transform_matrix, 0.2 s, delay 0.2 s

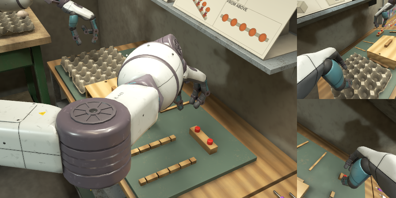R 876 -267 153, 0 0 -100, 100 -10 0, 31, tips 21 32 153, 30 84 155, 5 84 155. L 782 294 174, -4 -22 -98, -89 46 -7, 24, tips 21 -27 153, 22 -89 155, 8 -55 92. Base. Camera 258 -919 801, 47 66 -58, 83 -56 2
right matrix: 0.100 0.995 -0.003 0.876 0.995 -0.100 -0.003 -0.267 -0.003 -0.002 -1.000 0.153; gripper: 0.031; thumb: 0.021 0.032 0.153; index: 0.030 0.084 0.155; middle: 0.005 0.084 0.155
left matrix: -0.458 -0.888 -0.039 0.782 -0.864 0.455 -0.217 0.294 0.211 -0.066 -0.975 0.174; gripper: 0.024; thumb: 0.021 -0.027 0.153; index: 0.022 -0.089 0.155; middle: 0.008 -0.055 0.092
base: 0.000 0.000 0.000

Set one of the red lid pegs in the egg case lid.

right matrix: 0.101 0.995 0.002 0.898 0.995 -0.101 -0.005 -0.304 -0.004 0.003 -1.000 0.110; gripper: 0.032; index: 0.030 0.085 0.155
left matrix: -0.458 -0.888 -0.039 0.782 -0.863 0.455 -0.217 0.295 0.211 -0.066 -0.975 0.174; middle: 0.008 -0.054 0.092
